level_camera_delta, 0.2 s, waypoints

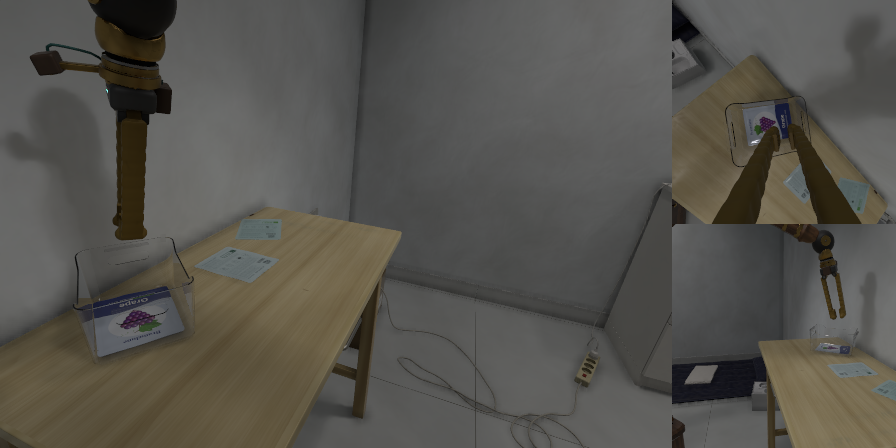R -319 217 515, -23 96 13, -54 -24 81, 16. Camera 395, 2 37 93, 100 -6 0

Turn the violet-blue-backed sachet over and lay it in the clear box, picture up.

R551465472509500517555
